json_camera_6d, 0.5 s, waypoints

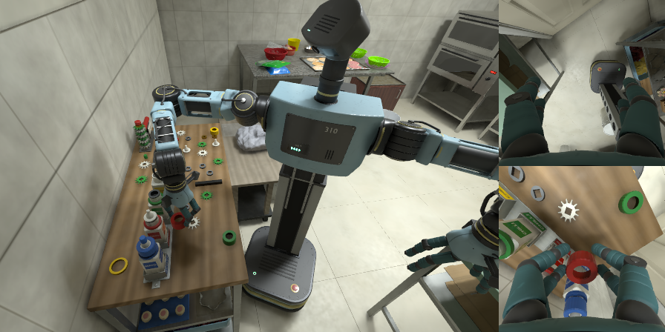R -214 156 733, -5 75 66, 86 37 -35, 28, tips 19 -24 130, 19 21 129, -19 31 131, -19 -31 131. L 434 230 506, -4 74 67, -94 -25 22, 112, tips 19 66 131, 19 -66 131, -19 -66 131, -19 66 131. Base. Camera 1628, 5 -75 -66
{"right": {"position": [-0.214, 0.156, 0.733], "rotation": [0.507, -0.551, 0.663, 0.861, 0.365, -0.354], "gripper": 0.028, "thumb": [0.019, -0.024, 0.130], "index": [0.019, 0.021, 0.129], "middle": [-0.019, 0.031, 0.131], "ring": [-0.019, -0.031, 0.131]}, "left": {"position": [0.434, 0.230, 0.506], "rotation": [-0.328, 0.619, -0.714, -0.944, -0.250, 0.217], "gripper": 0.112, "thumb": [0.019, 0.066, 0.131], "index": [0.019, -0.066, 0.131], "middle": [-0.019, -0.066, 0.131], "ring": [-0.019, 0.066, 0.131]}, "base": [0.000, 0.000, 0.000]}

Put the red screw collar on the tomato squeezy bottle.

{"right": {"position": [-0.246, 0.100, 0.685], "rotation": [0.002, -0.664, 0.748, 0.999, 0.033, 0.027], "gripper": 0.030, "thumb": [0.019, -0.025, 0.130], "index": [0.019, 0.021, 0.130], "middle": [-0.019, 0.021, 0.130], "ring": [-0.019, -0.021, 0.130]}, "left": {"position": [0.434, 0.230, 0.506], "rotation": [-0.328, 0.618, -0.714, -0.944, -0.251, 0.217], "gripper": 0.112, "thumb": [0.019, 0.066, 0.131], "index": [0.019, -0.066, 0.131], "middle": [-0.019, -0.066, 0.131], "ring": [-0.019, 0.066, 0.131]}, "base": [0.000, 0.000, 0.001]}
